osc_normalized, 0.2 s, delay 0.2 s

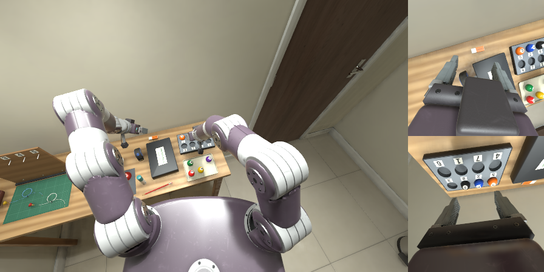R 548 38 149, 52 18 -83, -32 95 1, 80. L 566 358 188, 51 -11 -85, -20 -98 0, 80. Base. Camera 16 1 916, 57 -1 -82, -2 -100 0

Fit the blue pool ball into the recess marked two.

[-0.005, 0.000, 0.004, 0.000, 0.000, 0.000, -0.71, 0.000, 0.000, 0.000, 0.000, 0.000, 0.000, -0.70, 0.000, 0.000, 0.000]
